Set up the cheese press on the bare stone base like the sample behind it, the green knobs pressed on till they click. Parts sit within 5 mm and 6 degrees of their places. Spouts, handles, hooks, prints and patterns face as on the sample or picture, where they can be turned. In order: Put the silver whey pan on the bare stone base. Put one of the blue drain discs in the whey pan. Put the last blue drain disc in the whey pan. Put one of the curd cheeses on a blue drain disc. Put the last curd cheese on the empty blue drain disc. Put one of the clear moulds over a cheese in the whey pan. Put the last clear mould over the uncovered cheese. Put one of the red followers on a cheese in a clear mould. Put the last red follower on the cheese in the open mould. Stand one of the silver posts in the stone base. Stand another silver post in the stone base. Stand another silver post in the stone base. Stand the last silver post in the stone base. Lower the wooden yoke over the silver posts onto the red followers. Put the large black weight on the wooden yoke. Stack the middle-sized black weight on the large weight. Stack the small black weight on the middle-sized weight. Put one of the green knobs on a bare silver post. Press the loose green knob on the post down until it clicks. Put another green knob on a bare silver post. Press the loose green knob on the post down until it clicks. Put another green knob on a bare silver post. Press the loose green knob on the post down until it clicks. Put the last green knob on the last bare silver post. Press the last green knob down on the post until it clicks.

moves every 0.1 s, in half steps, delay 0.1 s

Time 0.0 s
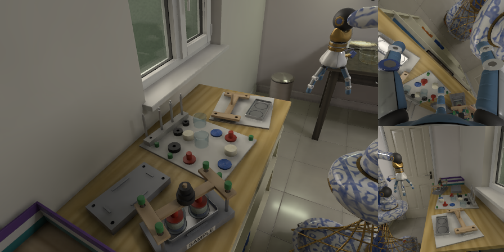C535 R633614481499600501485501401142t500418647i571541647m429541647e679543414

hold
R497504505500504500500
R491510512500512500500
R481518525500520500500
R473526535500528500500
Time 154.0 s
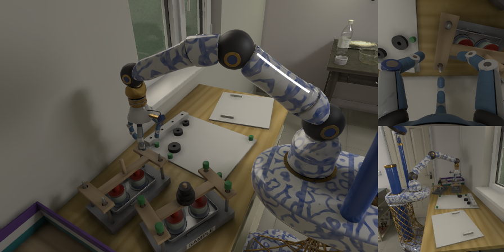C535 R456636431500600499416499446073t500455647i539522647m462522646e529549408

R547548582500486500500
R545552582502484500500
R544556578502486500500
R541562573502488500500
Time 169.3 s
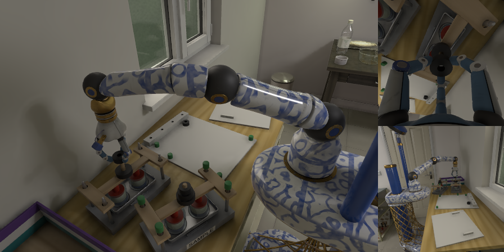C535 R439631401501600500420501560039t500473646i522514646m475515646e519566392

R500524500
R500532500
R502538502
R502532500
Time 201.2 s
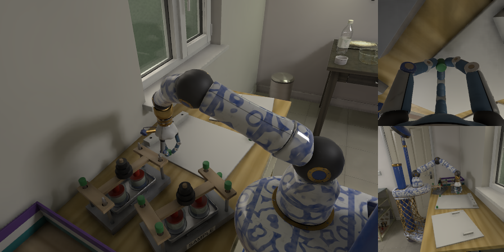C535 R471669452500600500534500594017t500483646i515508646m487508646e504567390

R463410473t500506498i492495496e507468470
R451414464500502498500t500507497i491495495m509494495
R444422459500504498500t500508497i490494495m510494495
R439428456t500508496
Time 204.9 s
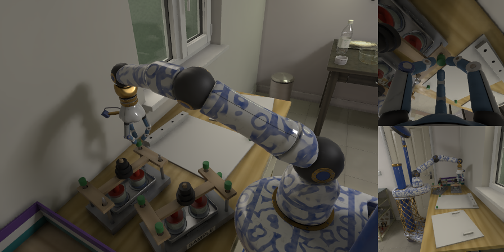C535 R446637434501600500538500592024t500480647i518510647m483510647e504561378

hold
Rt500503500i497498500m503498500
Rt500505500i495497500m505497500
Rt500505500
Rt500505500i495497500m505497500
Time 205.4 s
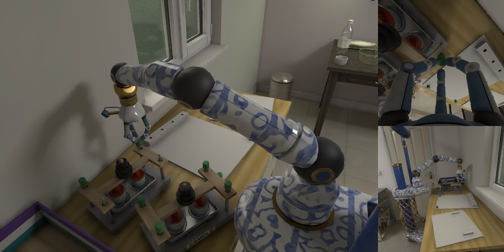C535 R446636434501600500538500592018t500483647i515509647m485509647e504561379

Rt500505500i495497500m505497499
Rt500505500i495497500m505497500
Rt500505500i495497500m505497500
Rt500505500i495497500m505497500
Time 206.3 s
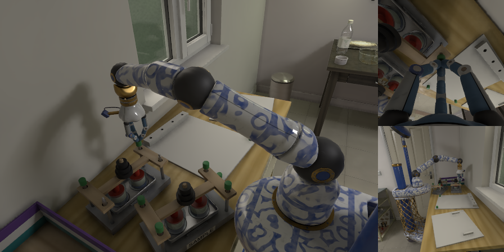C535 R446637434501600500538500592000t500493647i506504647m494504647e504561379

hold
R500502500
R500502500
R500504500
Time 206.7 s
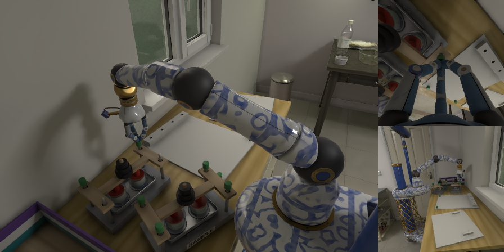C535 R446637434501600500538500592000t500493647i506504647m494504647e503561379

R500508500
R500512500t500505498
R500518500
R500526500t500506497i492496496m508496496
R500530500t500510495i488494493m512493493
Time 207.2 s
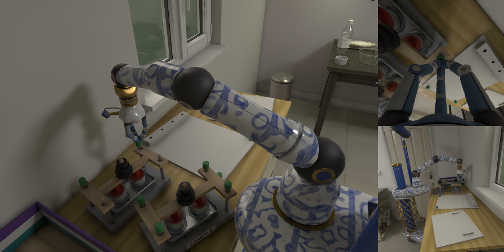C535 R446637434500600500538500592000t500492647i506503647m494503647e503561379

R500532498i487493492m514493492
hold
Rt500510495
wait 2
R507504503500498500500t500507496i490494494m510494494
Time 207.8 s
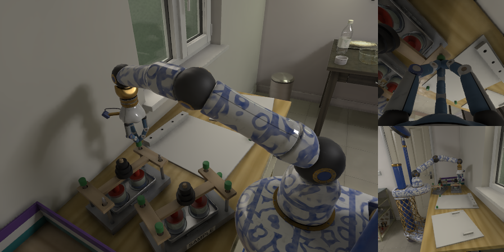C535 R446638434500600500538500592000t500493646i506503646m494503646e503561379

R518482506t500496499i501501498m499500498
R541476517500494500500t500484500i513508500m487508500e516470490
R567486526500490500500t500481500i517510500m483510500
R583502532500486500500
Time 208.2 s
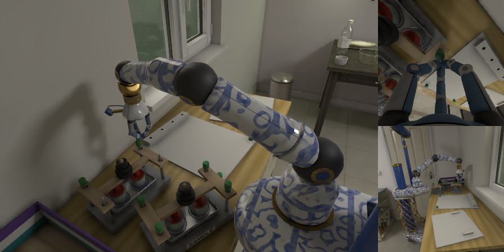C535 R451635436500600500536500593004t500488646i508504645m492504646e506557377

R593512538500484500500
R595518538500484500500
R595522538500486498500
R595524538500486498500
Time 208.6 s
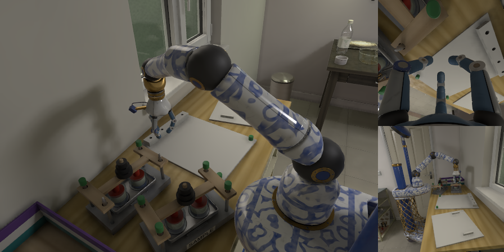C535 R470637443499600500525500597036t500473646i523513646m477513647e513548379

R595524538500484498500
R595524538500484498500
R595526538500486500500
R593526538502486500500
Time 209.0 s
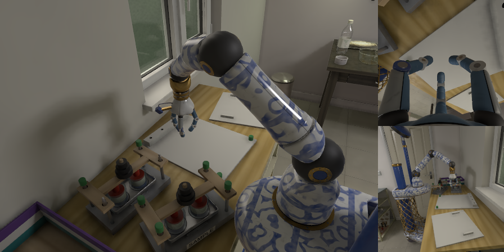C535 R492643452499600500513500599037t500473646i523513646m477513647e519544385

R595528538502484498500e520498534
R592528536500484498500e521502538
R592528536500486500500e524502544
R595528538500486500500
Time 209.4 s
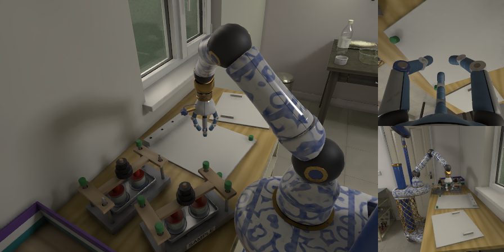C535 R513649460500600500501500600037t500473646i523513646m477513647e525542393

R593528538500484500500
R592530536500484500500
R592532536500486500500
R590532537502486500500
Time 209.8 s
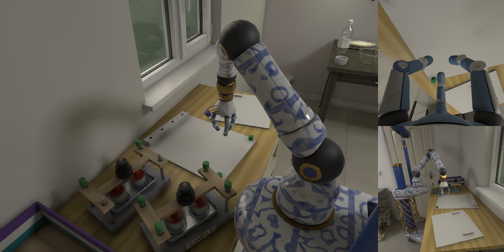C535 R534656469499600500490500599037t500473646i523513646m477513647e532543404

R590532537500486500500
R588534535500486498500
R581536533500486500500
R561532525502490500500
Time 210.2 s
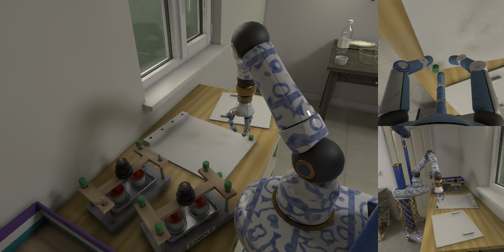C535 R554663477500600500479500598037t500473646i523513646m477513647e541548417

R540526515502494500500
R516514507
R504504501
hold
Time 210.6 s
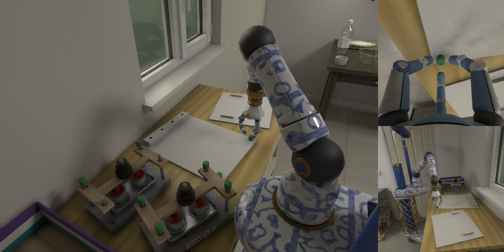C535 R563669481499600500473500596037t500473646i523513646m477513647e546552423

R500500500
R500502500t500502500i498499500m502499500
R500512502t500505500i496498500m504498500
R502524502
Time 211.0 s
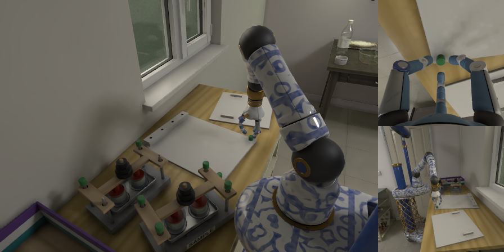C535 R564669481499600500474500596037t500473646i523513646m477513647e546552423

R502528500t500504500i496498500m504497500
R500526498t500504500i496498500m504497500e492518510
R500516500t500504500i496498500m504497500e491514506
Rt500504500i496498500m505498500e498504502
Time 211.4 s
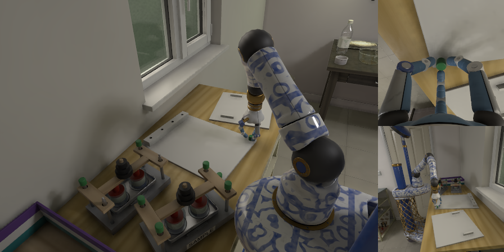C535 R564675481500600500474500596026t500479646i519511647m482510647e546555426

Rt500504500i496497500m505498500
Rt500505500i496497500m505498500
Rt500501500i498499499m502498499
Rt500504497i494497496m506496496
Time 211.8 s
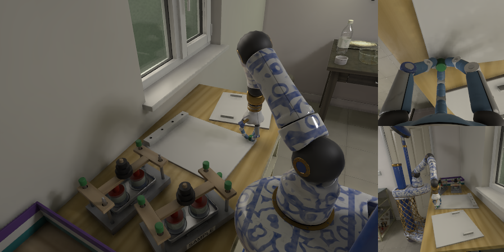C535 R564675481500600500474500596019t500483647i516509647m485509647e546556426

Rt500507496i489494494m510493494
Rt500509496i489494494m511493494
R498496498m511494494
R493482495500496500500
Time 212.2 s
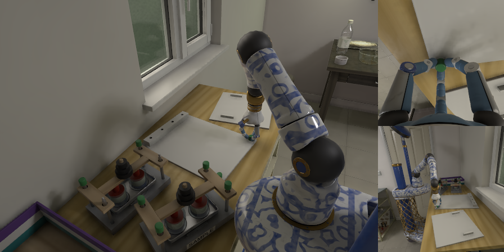C535 R564675481500600500474500596017t500483646i514508646m486508646e546556426

R483468489500492500500
R461456474500482500500
R439452458500472500500
R425454449500466500500
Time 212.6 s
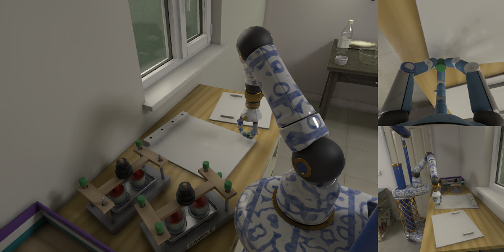C535 R559669478499600500466499594017t500483646i514508646m486508646e544550421

R418458447498462500500
R418462447498462500500
R418464447500462500500
R418466445500462500500
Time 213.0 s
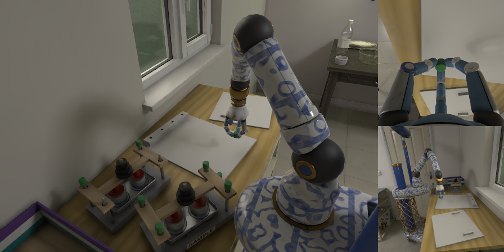C535 R542660466499600501442499581017t500483646i514508646m486508646e540541408

R418468445498462498500
R418468447498464498500
R416470447498464500500
R418470445498462500500
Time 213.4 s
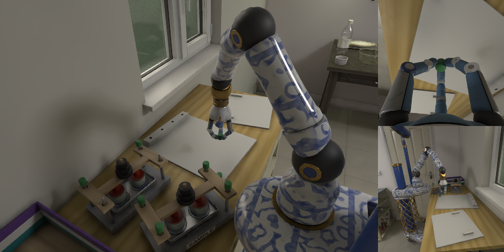C535 R523652454500600500421500561017t500483646i514508646m486508646e537535396

R418470445500462500500
R418472445500462500500e489492459
R418472447498462502500t500508496i491495496m510493495e488496466
R418472447498462500500
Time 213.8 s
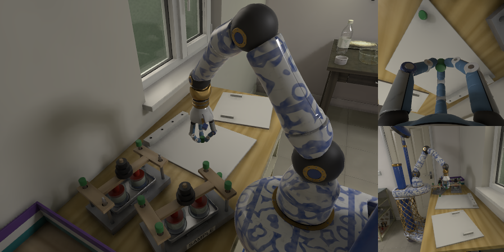C535 R505646442500600501407500536017t500483646i514508646m486508646e535532386

R418472447500464500500
R416476445500464500500
R418478447498462500500
R421480448498462500500
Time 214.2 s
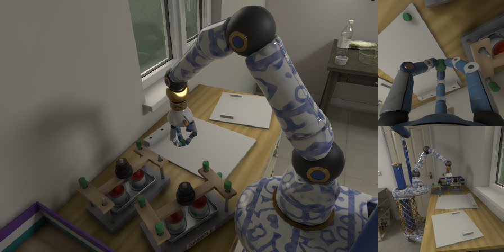C535 R486640430500600501400500508017t500483646i514508646m486508647e532532380

R423484450498466502500
R440494460500474502500
R461502474500482500500
R480502486498490500500
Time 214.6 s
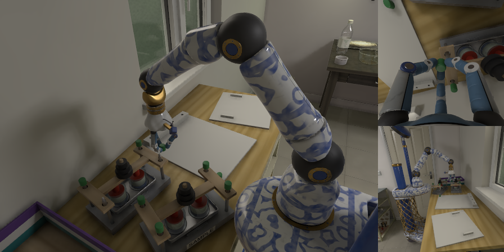C535 R470636419500600500402500482017t500483646i514508646m486508647e527535378

hold
R500500500500500502500
hold
hold
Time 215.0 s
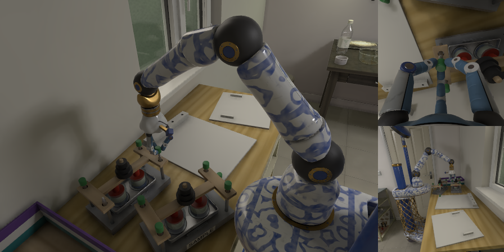C535 R467637418500600500403500478017t500483646i514508646m486508647e526536377

hold
R502504502
R504508499
R502508500
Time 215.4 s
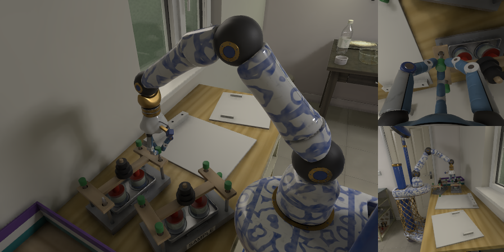C535 R467637418500600500402500478017t500483646i514508646m486508647e526535377

R502508500
R500508500
R500508500
R500508500
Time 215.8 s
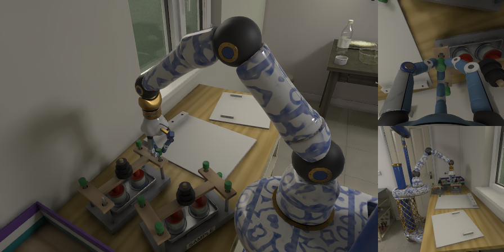C535 R468639417500600500402500478017t500483646i514508646m486508647e526536378

R500508500
R500508500
R500508500
R500506500
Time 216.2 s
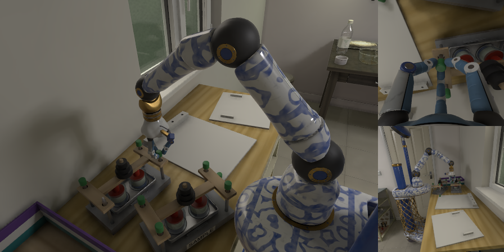C535 R468641417500600500402500478017t500483646i514508646m486508647e525537378

hold
hold
Rt500504498i496497498m505496497
Rt500500501i499500500m501500500
R502500500500502500500t500499500i501501500m499501500
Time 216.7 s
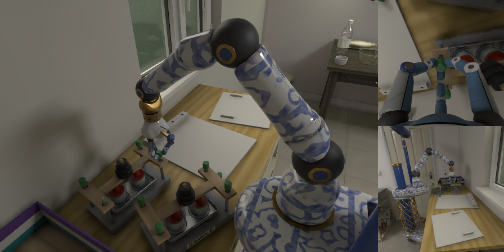C535 R468642417500600500402500478017t500483646i514508646m486508646e525537378

Rt500499500i501501500m499501500
Rt500498500i502501500m498501500
R500498500t500498500
R500480500
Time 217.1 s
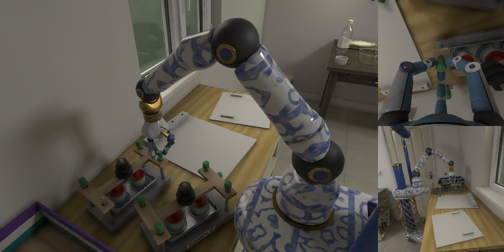C535 R468642417500600500402500479022t500481646i516509647m484509647e525537378

R502462500500498500500i501501500m498501500
R502472498
R500490498t500499500
hold
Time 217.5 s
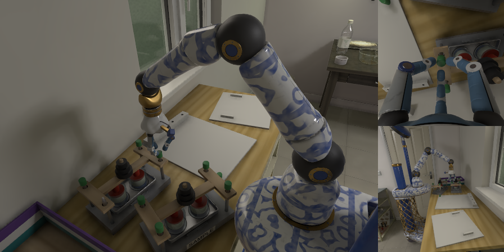C535 R468637417500600500402500478024t500480646i517510647m482510647e527535377

hold
R500500502t500503500i498498500m503498500
Rt500505500i496497500m505497500
R498502502
R500502500t500505500i495498500m505497500
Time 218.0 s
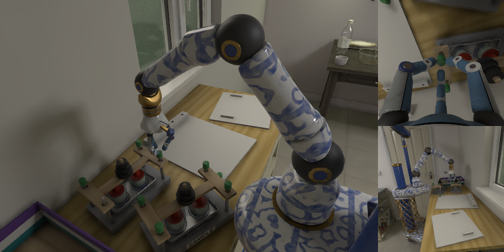C535 R468636417500600500402500478021t500482646i516509647m484509647e527535377

R500502500t500505500i495498500m505497500
R500502500t500505500i495498500m505497500
R500502500t500505500i495497500m505497500
R500504500t500505500i495497500m505497500
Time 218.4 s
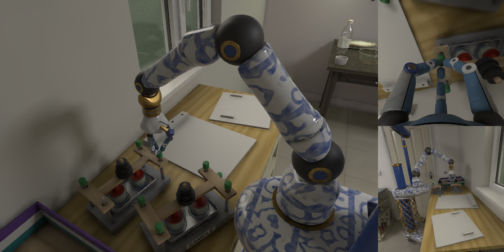C535 R468637417500600500402500478009t500488647i511507647m489506647e527535377

R500506500t500505500i495497500m505497500
R500512500t500505500i495498500m501500499
R502520500t500502499i497499498m505498497
R502526500t500504497i493496495m509495494
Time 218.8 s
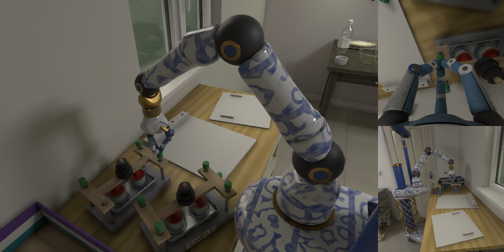C535 R468637417499600500402499478002t500492647i508504648m491505649e527535378

R500530500t500505497i492495495m510494495
R500530500i492496496m510495495
R502530500
Rt500504498
hold
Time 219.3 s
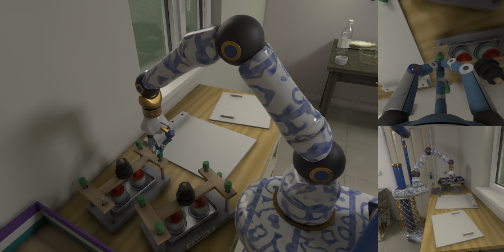C535 R468638417499600501402499478001t500493646i509503646m491504647e526535378

hold
R505502505t500502498i494498497m508497496
R512480509500500500500t500493500i502503499m499502498
R532476523t500484501i513508501m487508500
R553490535500502500500t500482501i516510501m484510500
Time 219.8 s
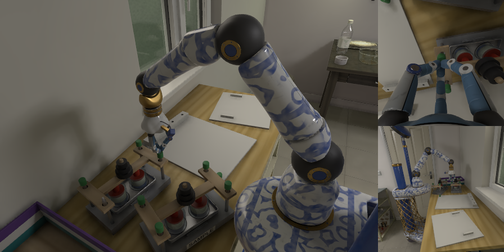C535 R469636418499600501402499478000t500491645i507503645m493503646e528534378

R569514544m486509501
R584530543500502498500m492505501e523488513
R593536532e523488511
R595542520500502500500
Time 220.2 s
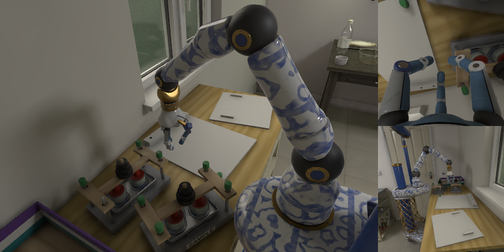C535 R484638427499600501402499479035t500474646i522513646m478513646e534531380

R596544507
R597544494500502498500
R593546483500504498500
R584552475
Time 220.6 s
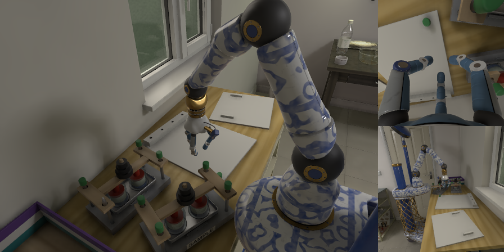C535 R505648429499600500402499480037t500474646i523513647m477513647e541528383

R570564472
R553572474500500498500
R533564482
R514548491
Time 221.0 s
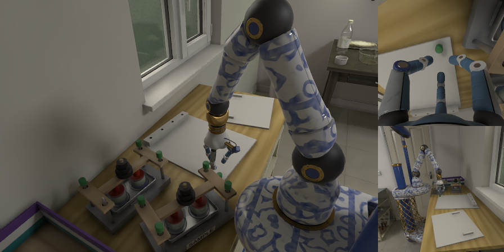C535 R521662423499600500402499481037t500474646i523513647m477513647e541529388

R505524497
R502506500
R500500500
hold
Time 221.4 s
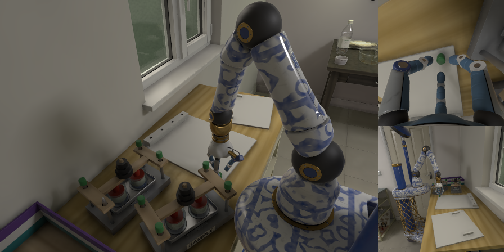C535 R523669422500600500402500481037t500474646i523513647m477513647e539532392

hold
hold
R500514500t500504500i496498500m505497500
R500528500
R500530500t500504500i496498500
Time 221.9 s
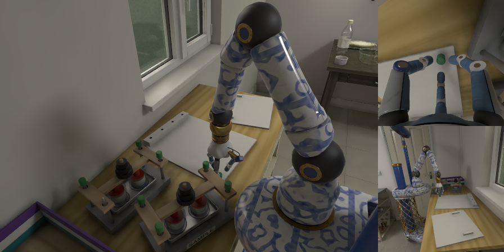C535 R523670422500600500402500481036t500474646i523513647m477513647e538533393

R500526498t500504500i496498500m505497500
R500514500t500504500i496498500m505497500
R500504500t500504500i496498500m505497500
Rt500504500i496497500m505497500
